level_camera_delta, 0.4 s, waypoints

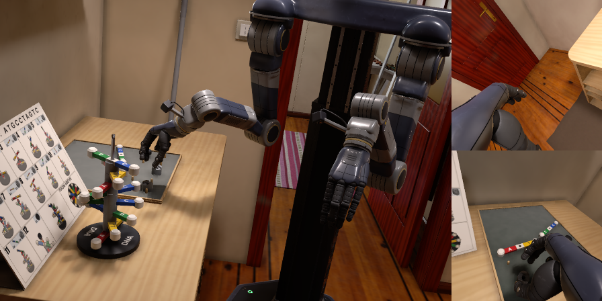R -151 550 1312, -28 93 -23, -64 -1 77, 39, tips 15 20 124, 24 74 126, 6 74 126, -10 41 66, -21 39 60. L 292 466 952, 0 100 0, 41 0 91, 96, tips 15 12 123, 21 -106 124, 4 -106 125, -13 -107 122, -28 -104 102. Base. Camera 1417, 4 35 93, 99 -12 0

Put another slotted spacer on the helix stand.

R515527533499509500501t500500500i500501499m500500500l500500500 L500500500500500500500 B500500500
